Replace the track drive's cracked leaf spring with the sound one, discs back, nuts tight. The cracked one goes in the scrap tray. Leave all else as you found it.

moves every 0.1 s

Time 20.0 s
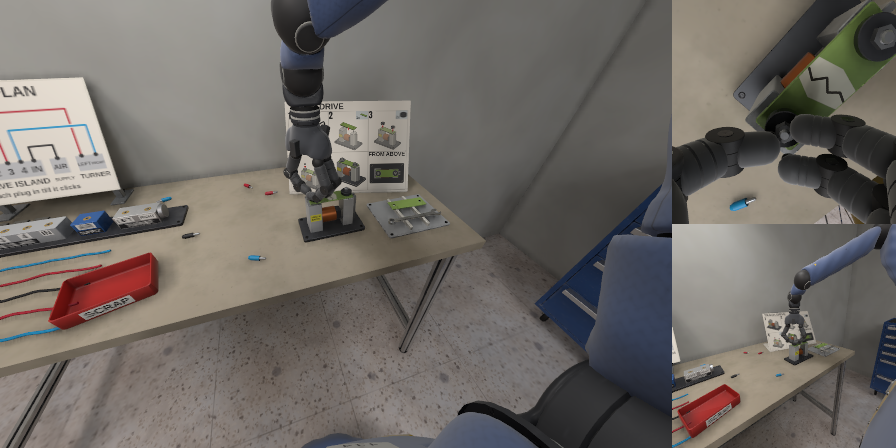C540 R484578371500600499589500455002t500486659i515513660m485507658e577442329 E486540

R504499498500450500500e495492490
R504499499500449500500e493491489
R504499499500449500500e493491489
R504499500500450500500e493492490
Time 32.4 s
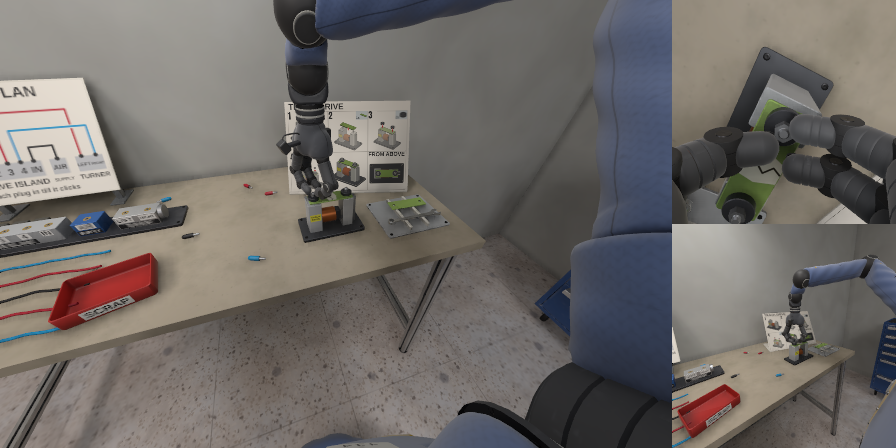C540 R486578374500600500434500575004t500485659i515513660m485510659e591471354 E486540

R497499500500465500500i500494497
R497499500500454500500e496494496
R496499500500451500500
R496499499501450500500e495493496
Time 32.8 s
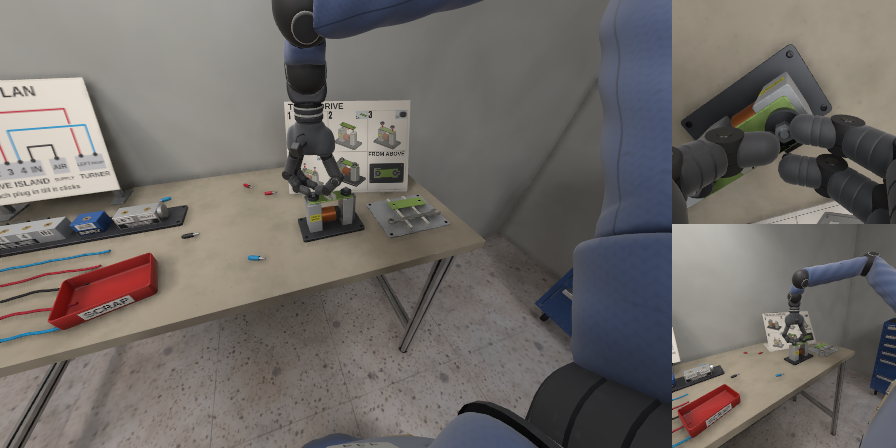C540 R485578375500600499403500525002t500485659i515513661m485507658e590468352 E486540

R496499498501450500500e495492495
R496499498501450500500e495492495
R496499497500450500500e496493495
R497499497500450500500e496493495
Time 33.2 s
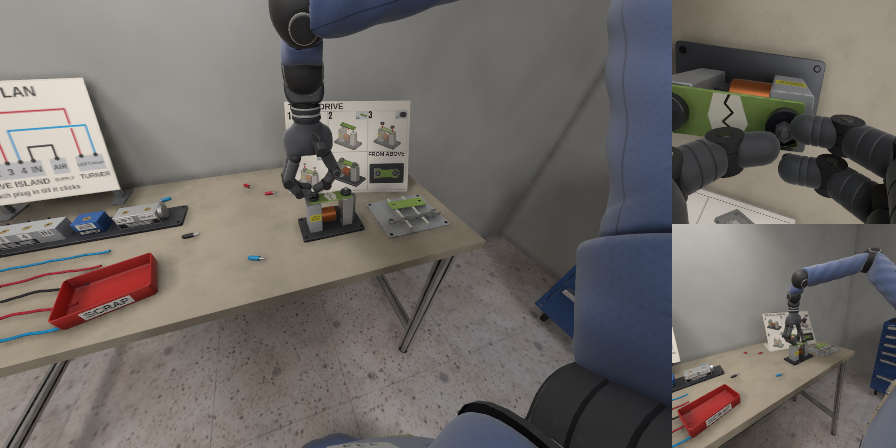C540 R484578374500600499411500454002t500485659i515513661m485507658e587464349 E486540

R497499496500449500500
R498499495501448500500e496492494
R498499495501448500500e496491493
R499499495500449500500e497491493
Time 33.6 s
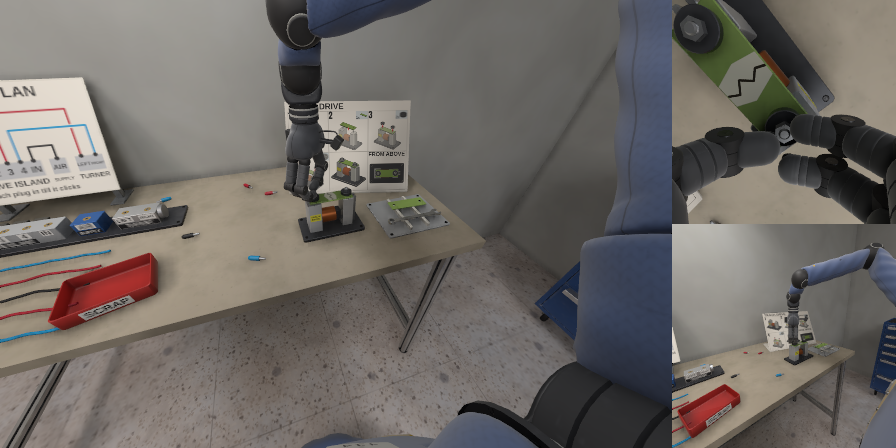C540 R483578373500600500466500406002t500485659i515513661m485507658e585460346 E486540

R500499495500449500500e498492493
R500499495500448500500e498492492
R501499495501448500500e499492492
R502499496501449500500e499492492
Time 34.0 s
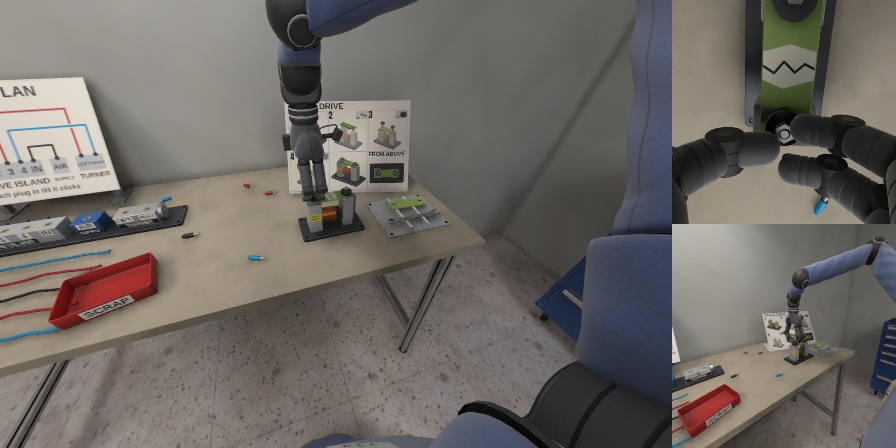C540 R483577372500600499540500408002t500485659i515513661m485507658e584456342 E486540

R502499496500450500500e499492492
R503499497500451500500e499493492
R503499497500451500500
R503499498500450500500e499492492
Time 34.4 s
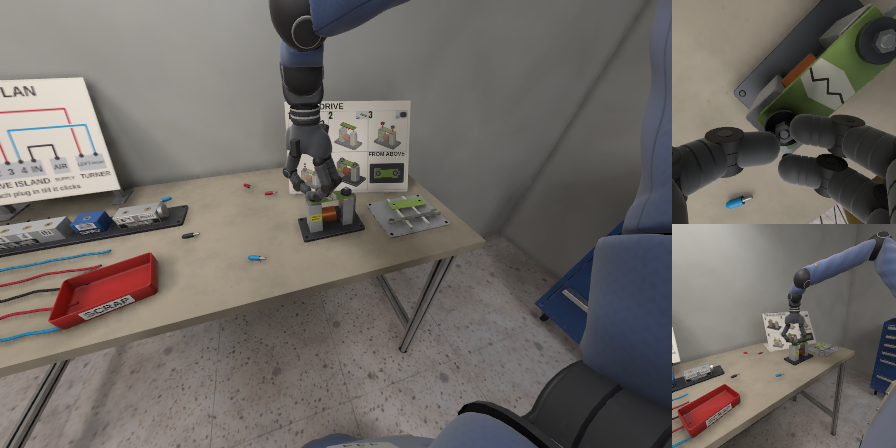C540 R484577371500600499591500458002t500485659i515513661m485507658e583452339 E486540

R503499499500450500500
R503499499501451500500
R503499500501451500500e498492491
R503499500500451500500
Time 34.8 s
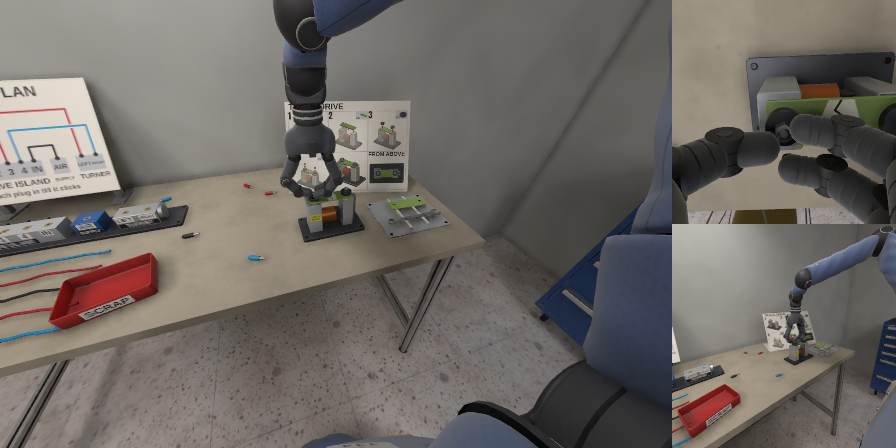C540 R485577371500600500596500529002t500485659i515513661m485507658e582448334 E486540

R502499501500451500500e495492491
R502499502500451500500
R502499502501451500500
R501499502501459500500t500503498i500496498
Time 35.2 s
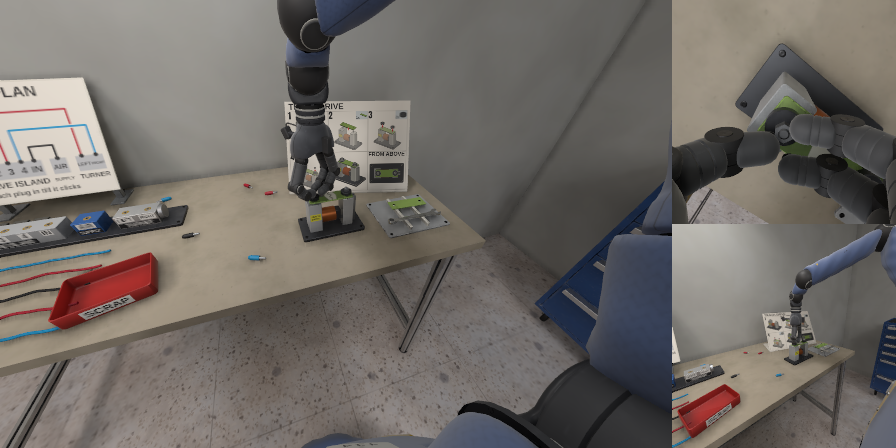C540 R486577372500600499553501585002t500485659i515513660m485507658e581444330 E486540

R500499501500476500500t500501500i500499500
R500499500500490500500t500499500i500501500m500502500e502504505
Rt500497500i500503500m500503500
Rt500496500i500505500m500504500
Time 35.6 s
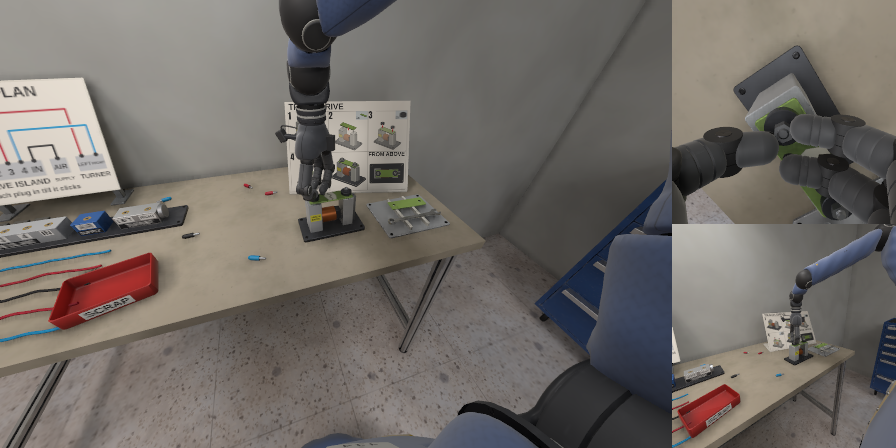C540 R487578372500600499532501595005t500484659i515514661m485508658e581444331 E486540

Ri500503500
Rt500499500m500505501
Rm500505501
R499499498500502500500e502505505
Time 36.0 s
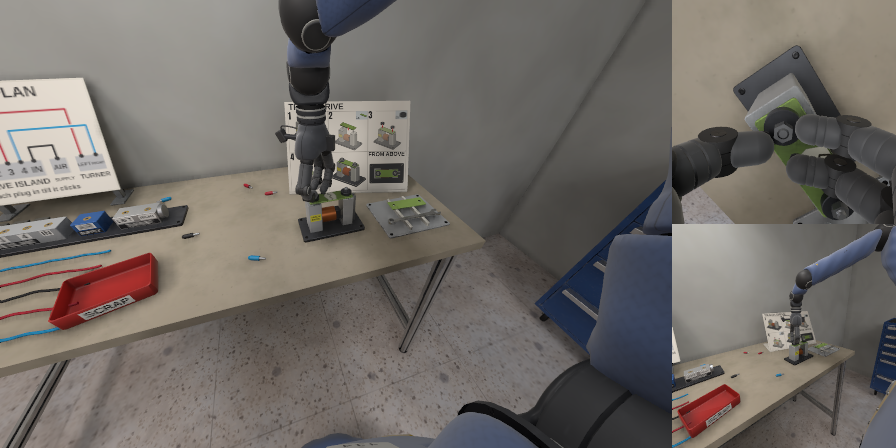C540 R486578372500600499532501595011t500481659i515517661m485514659e581444331 E486540

R499499498500518500500m500503501e511517518
R498499497500537500500
R498500497500548500500
R497499496500550499500
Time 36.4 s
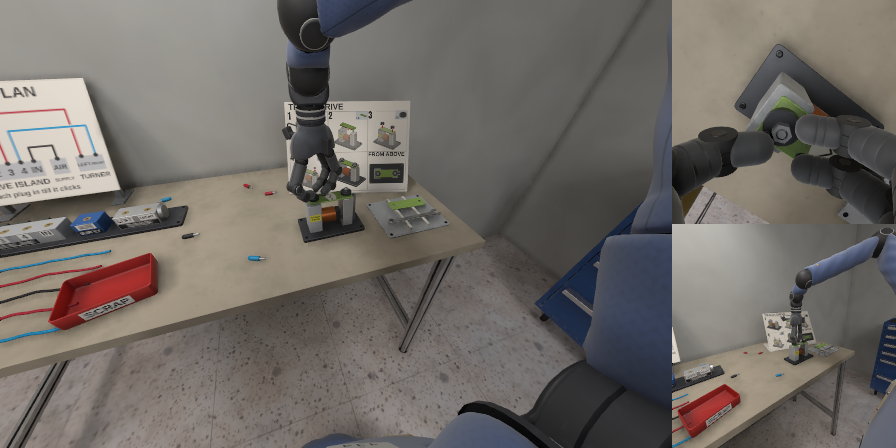C540 R486578372500600499570501571013t500481659i515517661m485516660e584451336 E486540

R496498496500549499500
R496499497500549500500e503511510
R496499498500549500500e503510508
R496499498500549500500e502510509
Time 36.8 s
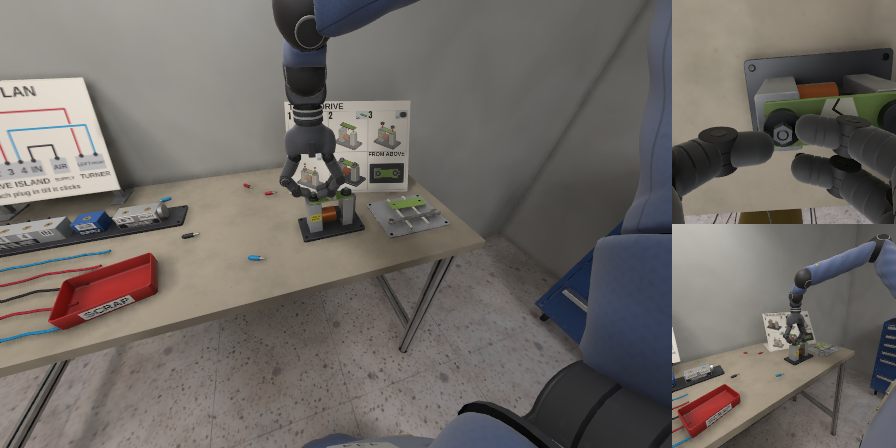C540 R485577371500600500600500507013t500481659i515517661m485516660e586454340 E486540

R496499499500550500500e502510510
R496499500500550500500e502510510
R497499500500549500500e501511510
R497499500500549500500
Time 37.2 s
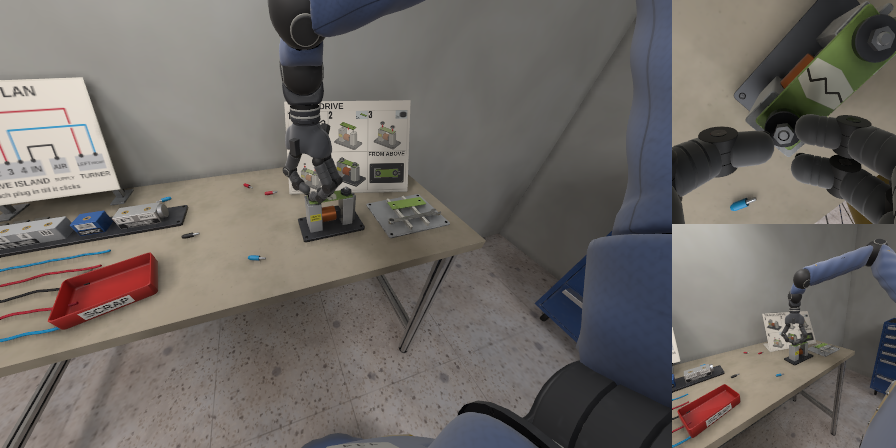C540 R484577371500600500580500440013t500481659i515517661m485516660e586458344 E486540

R497499501500549500500e501511510
R497499501500549500500
R498499501500549500500e501509509
R499499502500547500500e500505505
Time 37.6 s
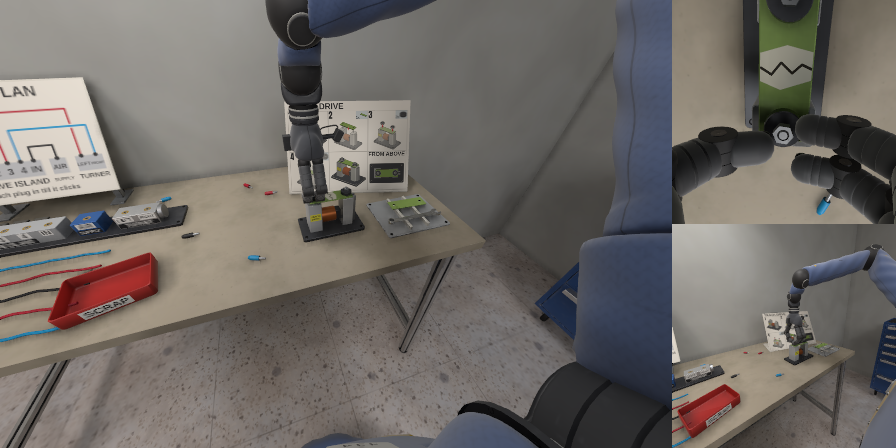C540 R483578372500600500520500402013t500481659i515517661m485516660e587462348 E486540

R499499502500546500500e499502502
R499499501500548500500
R500498502500550500500e503509507
R501499502499551500500
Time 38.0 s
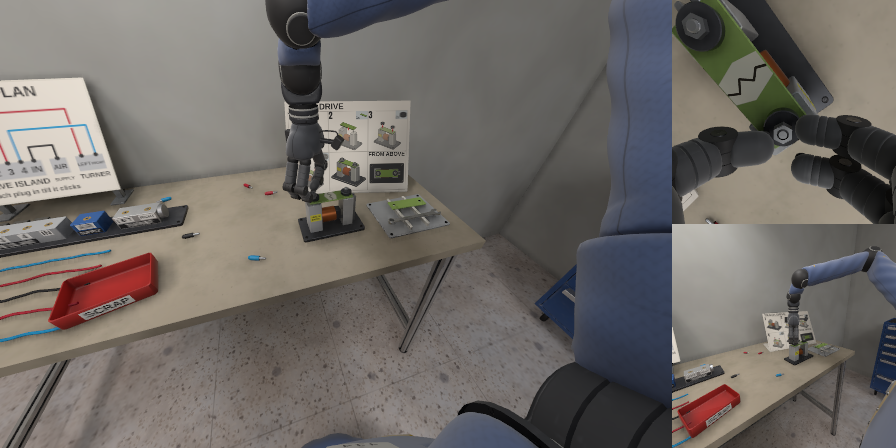C540 R483578374500600500452500412013t500481659i515517661m485516660e587464349 E486540

R501499501500551500500e504510507
R502499501500551500500
R502499500500551500500e505509506
R502499500500550500500
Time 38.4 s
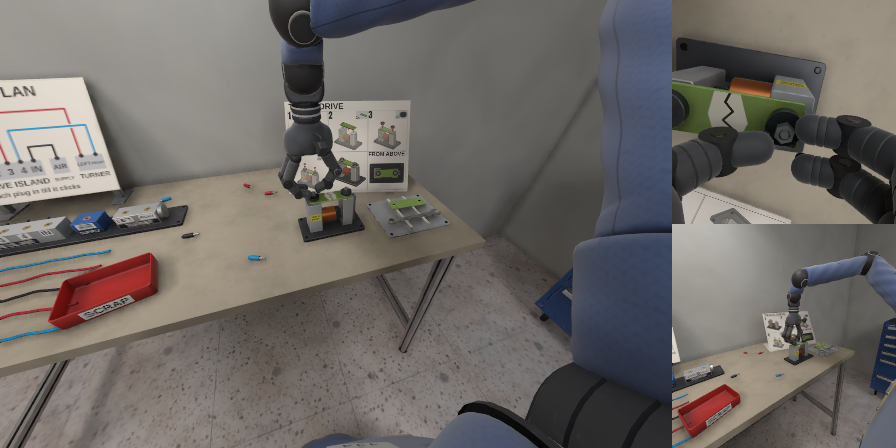C540 R484578374500600499405499468013t500481659i515517661m485516660e589468352 E486540

R502499499500549500500e504509506
R502499499500549500500
R502499498500549500500e505510505
R503499497500549500500
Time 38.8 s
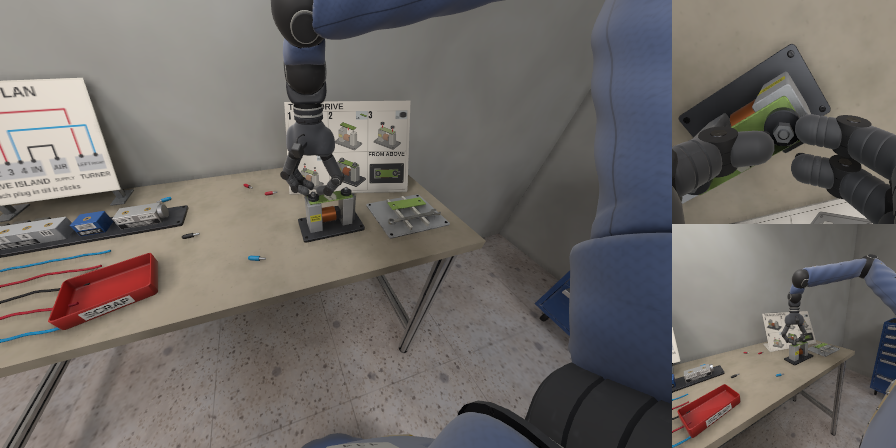C540 R485578374500600500408500539013t500481659i515517661m485516660e590471354 E486540

R502498497500545500500t500506499i500494499m500495500e505507504
R501498498500530500500e502500500
R500499498499514500500t500505500i500495500m500495500e500495497
Rt500499500i500499500m500495500
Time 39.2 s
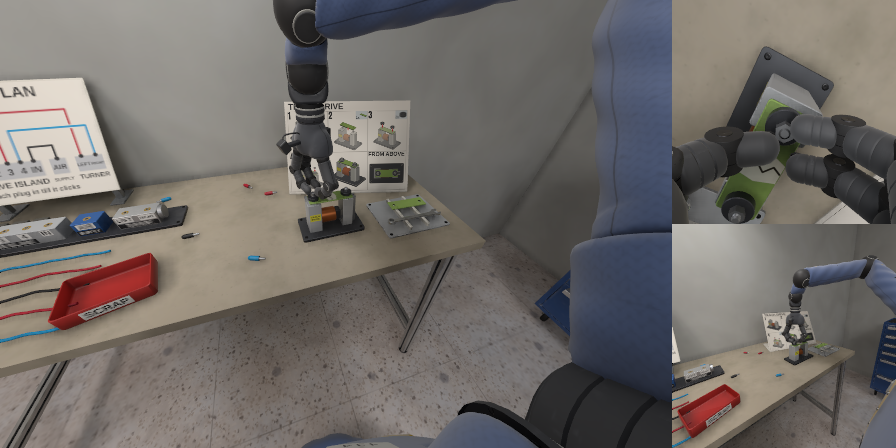C540 R486578374500600499434500575005t500485659i515514661m485512660e591471354 E486540

R499499499500500500500i500500499m500495500
Rt500501499i500498499m500500499
Rt500504498i500496498m500500499
R499498499500495500500t500506497i500495498m500499498
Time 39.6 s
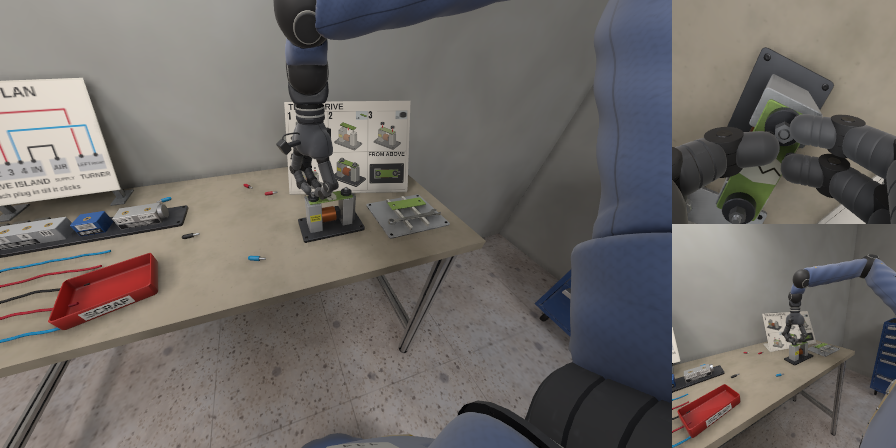C540 R486578374500600499434501576004t500485659i515513660m485509659e591471353 E486540

R498499500500478500500
R497499500501461500500t500506497i500494497m500498499e497496497
R496499500501452500500
R496499500500450500500e495492495
